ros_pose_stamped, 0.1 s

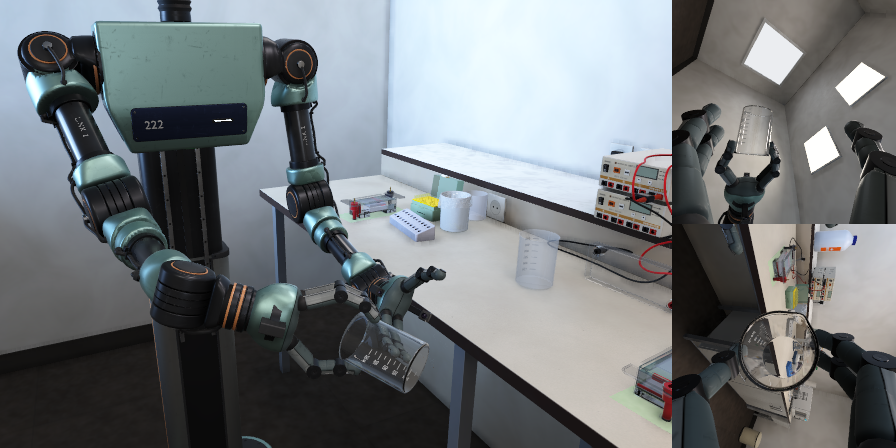R 690 88 1107, 38 88 -29, 3 30 95, 63, tips 0 -45 146, 12 35 147, -12 36 147. L 612 235 1069, 95 -19 23, -10 54 83, 121, tips 0 70 146, 12 -68 147, -12 -68 147. Camera 1237 -206 1468, -86 41 -31, 43 90 -1
right_pose: {position: {x: 0.6899, y: 0.0878, z: 1.1074}, orientation: {x: 0.126, y: 0.794, z: 0.577, w: 0.146}}
right_gripper: {position: 0.0632}
right_thumb: {thumb_x: 0.0000, thumb_y: -0.0450, thumb_z: 0.1457}
right_index: {index_x: 0.0115, index_y: 0.0349, index_z: 0.1469}
right_middle: {middle_x: -0.0115, middle_y: 0.0356, middle_z: 0.1467}
left_pose: {position: {x: 0.6115, y: 0.2355, z: 1.0694}, orientation: {x: 0.357, y: 0.507, z: 0.318, w: 0.717}}
left_gripper: {position: 0.1211}
left_thumb: {thumb_x: 0.0000, thumb_y: 0.0698, thumb_z: 0.1457}
left_index: {index_x: 0.0115, index_y: -0.0685, index_z: 0.1465}
left_middle: {middle_x: -0.0115, middle_y: -0.0684, middle_z: 0.1465}

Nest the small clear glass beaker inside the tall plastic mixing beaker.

right_pose: {position: {x: 0.6663, y: 0.0803, z: 1.1179}, orientation: {x: 0.094, y: 0.809, z: 0.569, w: 0.116}}
right_gripper: {position: 0.0483}
right_thumb: {thumb_x: 0.0000, thumb_y: -0.0333, thumb_z: 0.1449}
right_index: {index_x: 0.0115, index_y: 0.0253, index_z: 0.1455}
right_middle: {middle_x: -0.0115, middle_y: 0.0262, middle_z: 0.1455}
left_pose: {position: {x: 0.5829, y: 0.2796, z: 1.0654}, orientation: {x: 0.284, y: 0.544, z: 0.328, w: 0.718}}
left_thumb: {thumb_x: 0.0000, thumb_y: 0.0697, thumb_z: 0.1458}
left_index: {index_x: 0.0115, index_y: -0.0685, index_z: 0.1471}
left_middle: {middle_x: -0.0115, middle_y: -0.0684, middle_z: 0.1471}
